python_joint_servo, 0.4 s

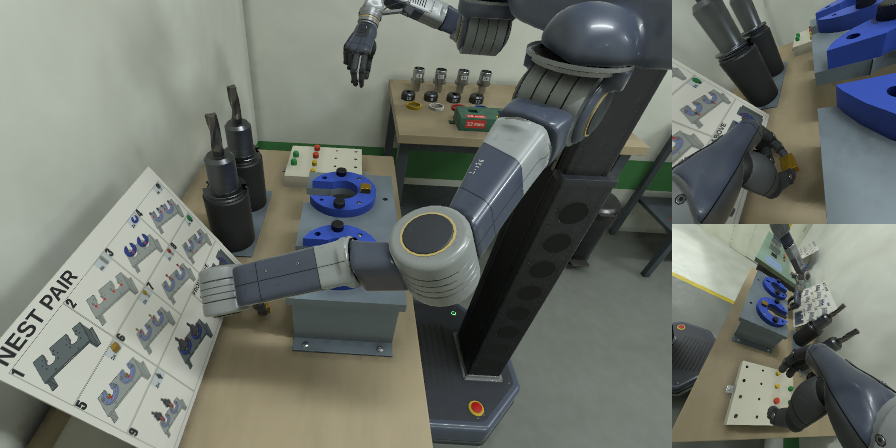R joints 96 80 -73 100 117 -92 -62, 340 -363 291, 0 0 -100, 35 94 0, 52, tips 14 13 124, 23 80 125, 6 80 125, -10 40 66, -22 40 59. L joints 45 67 -101 42 125 -66 -75, 534 261 35, -22 -10 -97, -44 90 0, 7, tips 15 -33 124, 15 -65 125, 6 -44 69, -10 -40 61, -21 -40 55. Torso joints 623. Base. Camera 379 738 656, 1 -77 -64, -100 -5 3
right.servo_j([1.683, 1.391, -1.281, 1.751, 2.037, -1.608, -1.089])
right.gripper.move(0.052)
right.move_thumb(0.014, 0.013, 0.124)
right.move_index(0.023, 0.080, 0.125)
right.move_middle(0.006, 0.080, 0.125)
right.move_ring(-0.010, 0.040, 0.066)
right.move_little(-0.022, 0.040, 0.059)
left.servo_j([0.778, 1.176, -1.759, 0.741, 2.175, -1.146, -1.316])
left.gripper.move(0.007)
left.move_thumb(0.015, -0.033, 0.124)
left.move_index(0.015, -0.065, 0.125)
left.move_middle(0.006, -0.044, 0.069)
left.move_ring(-0.010, -0.040, 0.061)
left.move_little(-0.021, -0.040, 0.055)
torso.move(0.623)
base.move(0.000, 0.000, 0.000)

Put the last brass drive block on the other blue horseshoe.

right.move_little(-0.021, 0.040, 0.060)
left.servo_j([0.853, 1.353, -1.756, 0.951, 2.211, -1.246, -1.222])
left.gripper.move(0.000)
left.move_thumb(0.019, -0.067, 0.106)
left.move_index(0.022, -0.030, 0.107)
left.move_middle(0.006, -0.044, 0.066)
left.move_ring(-0.010, -0.041, 0.057)
left.move_little(-0.021, -0.041, 0.052)
